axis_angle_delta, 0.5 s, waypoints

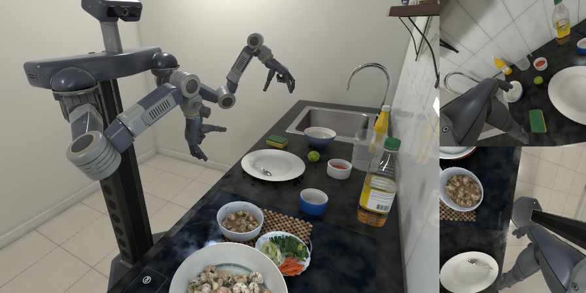R 455 -11 1121, 31 72 -62, -42 -49 -77, 96, tips 15 -12 123, 24 106 124, 7 106 125, -10 40 66, -21 39 59. L 519 461 1204, 0 -1 -100, -98 -17 0, 96, tips 15 12 123, 24 -106 124, 6 -106 125, -10 -40 66, -21 -39 60. Camera 869 -662 1489, -46 77 -44, 87 50 -3

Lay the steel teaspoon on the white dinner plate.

right position: -0.7 -3.1 1.0; rotation: 0.59 -0.54 -0.60 2.6; thumb: 0.0 0.0 0.0; index: 0.0 0.0 0.0; middle: 0.0 0.0 0.0; ring: 0.0 0.0 0.0; little: 0.0 0.0 0.0
left position: 0.0 0.0 0.0; rotation: 1.00 -0.05 0.02 0.1; thumb: 0.0 0.0 0.0; index: 0.0 0.1 0.0; ring: 0.0 0.0 0.0; little: 0.0 0.0 0.0
